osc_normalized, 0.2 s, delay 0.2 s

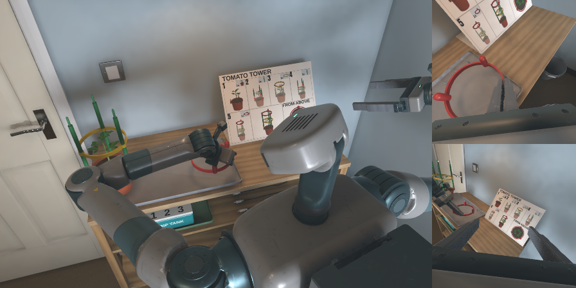R 355 -480 343, 86 34 -37, 39 -92 8, 128. L 546 -79 87, 34 -52 -79, -83 -55 1, 4. Base. Camera -229 316 881, 71 -32 -63, -44 -89 -5

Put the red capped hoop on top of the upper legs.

[0.000, 0.000, 0.000, 0.000, 0.000, 0.000, -1.00, 0.044, 0.083, 0.287, 0.000, 0.003, 0.071, 0.99, 0.000, 0.000, 0.000]
